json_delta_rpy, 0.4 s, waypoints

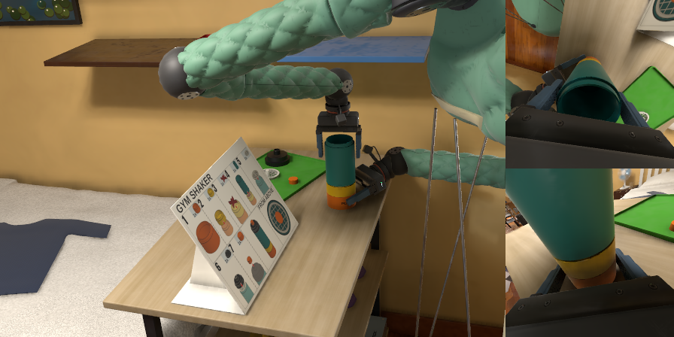R 550 102 27, 8 95 -29, 100 -8 -1, 85. L 550 107 165, -1 1 -100, 67 74 0, 97. Base. Camera -829 1044 889, 82 -39 -41, -46 -88 -9

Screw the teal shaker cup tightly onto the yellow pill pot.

{"right": {"position": {"x": 0.4, "y": 0.1, "z": -0.7}, "rotation": {"roll": -0.4, "pitch": -0.1, "yaw": 0.8}, "grip": 0.68}, "left": {"position": {"x": 0.0, "y": -0.4, "z": -0.5}, "rotation": {"roll": -0.2, "pitch": -0.1, "yaw": 25.2}, "grip": 0.52}, "base": {"forward": 0.1, "left": 0.1, "turn_left": 0.0}}
